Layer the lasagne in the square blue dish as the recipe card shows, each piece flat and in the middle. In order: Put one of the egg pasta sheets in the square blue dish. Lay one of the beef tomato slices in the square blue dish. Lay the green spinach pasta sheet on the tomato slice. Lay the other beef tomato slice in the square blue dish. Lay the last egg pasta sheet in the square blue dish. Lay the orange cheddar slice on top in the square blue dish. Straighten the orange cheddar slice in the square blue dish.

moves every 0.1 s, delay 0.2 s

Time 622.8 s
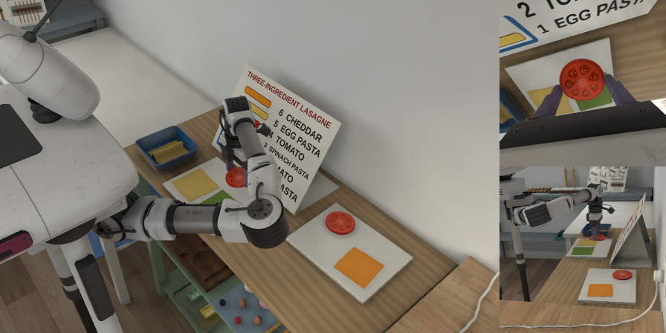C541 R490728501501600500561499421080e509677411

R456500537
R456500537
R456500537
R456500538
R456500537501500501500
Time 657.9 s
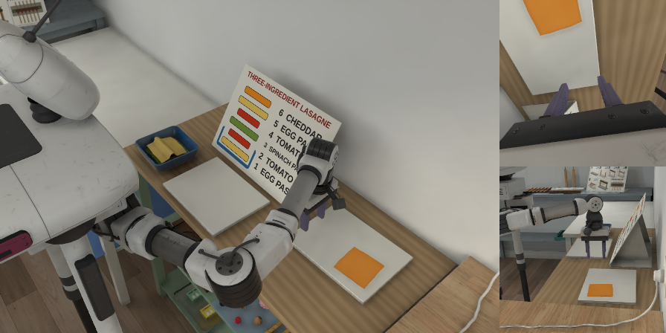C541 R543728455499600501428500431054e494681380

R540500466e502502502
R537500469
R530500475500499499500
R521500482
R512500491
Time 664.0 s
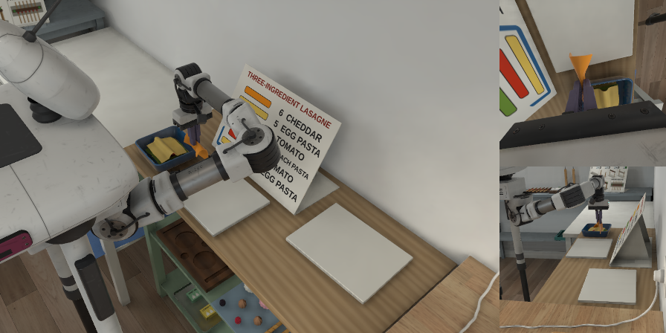C541 R457724534500600499423500436005e506666458

R462500534501501500500
R470500527501501500500
R479500519501501500500
R489499510
hold
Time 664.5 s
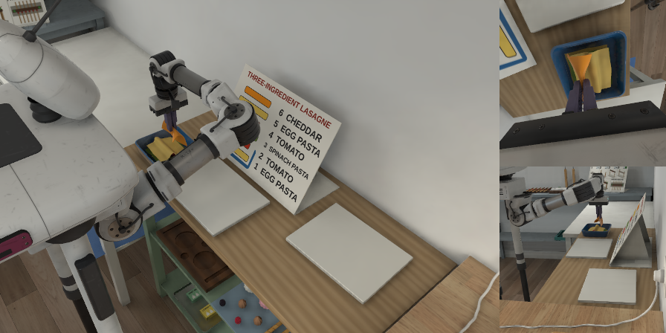C541 R436724552500600500421500438005e494666482

hold
hold
hold
R499508500500501500500
R497515498
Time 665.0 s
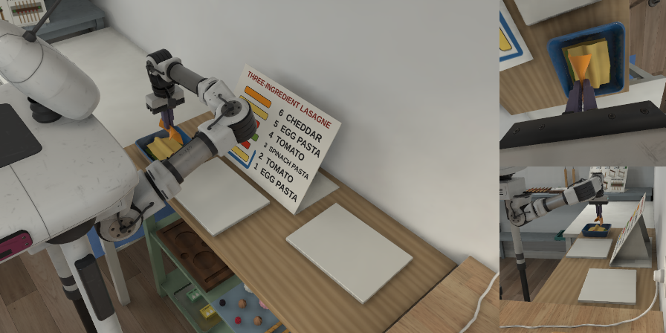C541 R434724554500600500421500438005e492666484

R493517495
R489516492
R487515491
R488514490
R489514491
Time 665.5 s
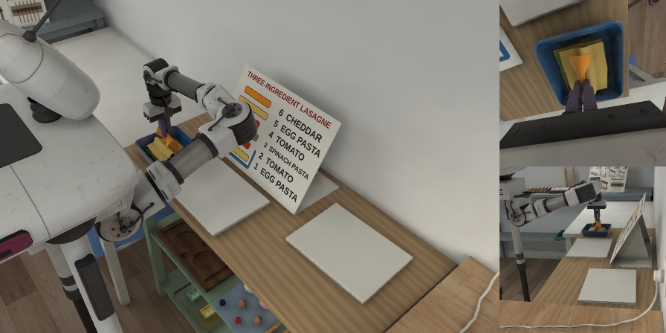C541 R431731552500600500421500439005e493668485

R490513492
R496513497
R502513502
R506512504
R506510505500500500536
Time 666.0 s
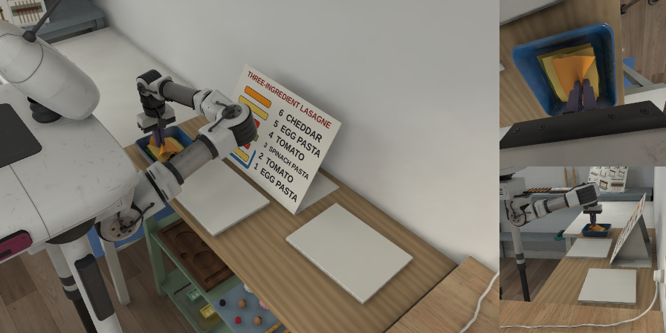C541 R427738548500600500421500439005e493671487

R504508503
R502507501
hold
hold
R500503500
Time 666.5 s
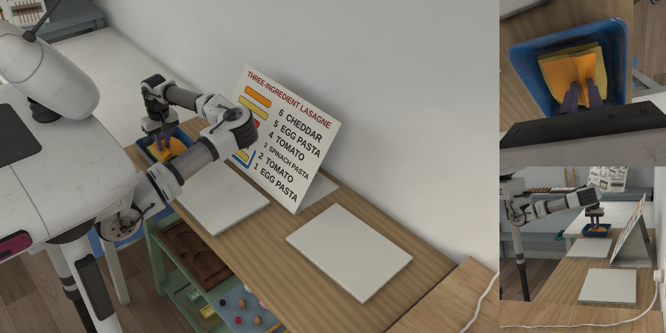C541 R429742550500600500421500439025e493673487

hold
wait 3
R500497500
R500490500500498500500
R500485500500492500500
R500483499500482500500
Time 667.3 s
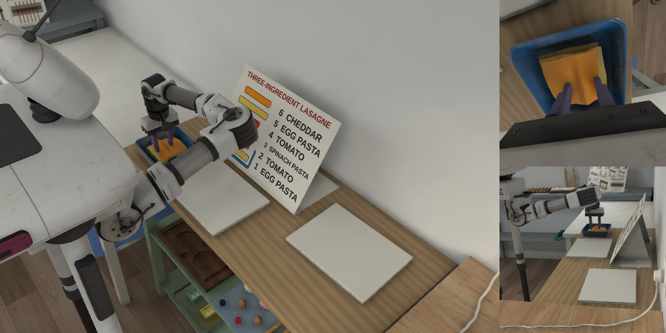C541 R429741550500600500421500439041e493673487

R500489500500466500500
R500496500500452499500
R500500500500446499500
R500500500499444499500
R500500500499444500500
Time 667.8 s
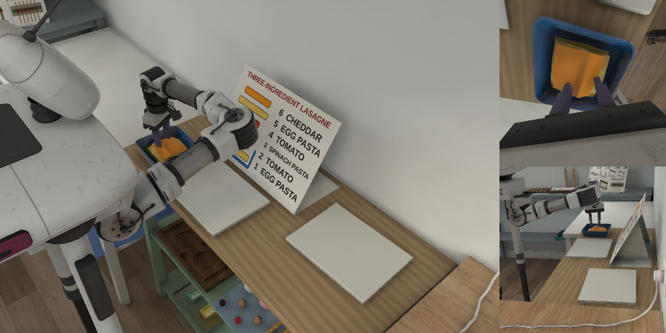C541 R429736550500600501467501406041e494673486

R500501500500446500500
R500505500500458500500
R500509500500473500500
R500512500500487500500
R500513500
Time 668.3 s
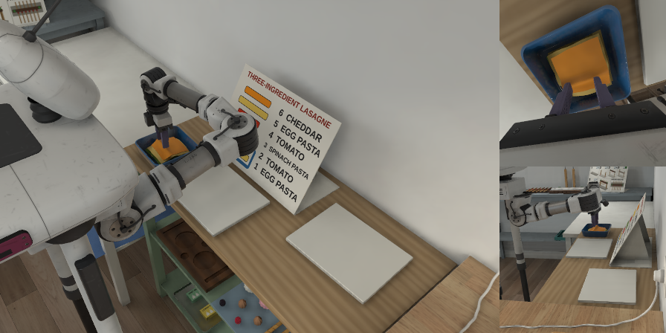C541 R429737550499600500553500415041e494679487

R500513500
R500510500
R500506500
R500504500500500499497
R500504500500500500496
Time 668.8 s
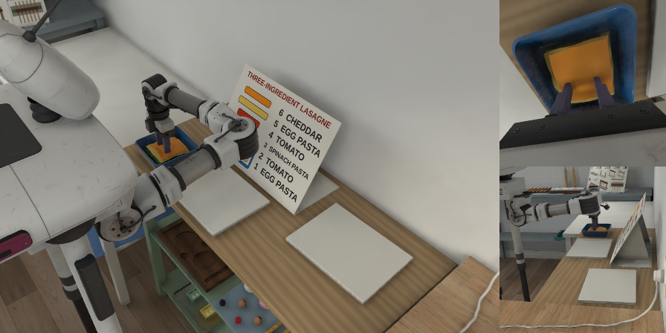C541 R428742550499600500558500419041e495682488

R500504500500500500509
hold
hold
hold
hold
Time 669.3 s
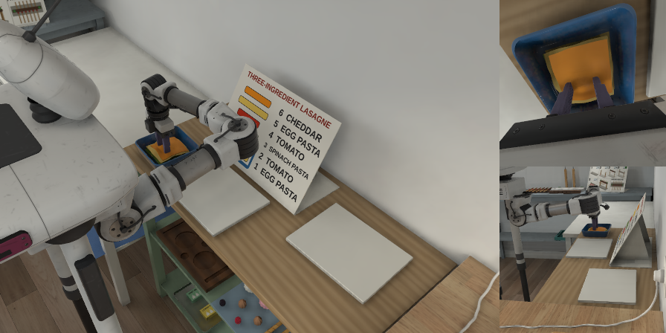C541 R428742550500600500559500419040e495682488

hold
R500498500
R500491500
R500480500
R499470499500500500540
R499464494500500500540
R499461489500500500540
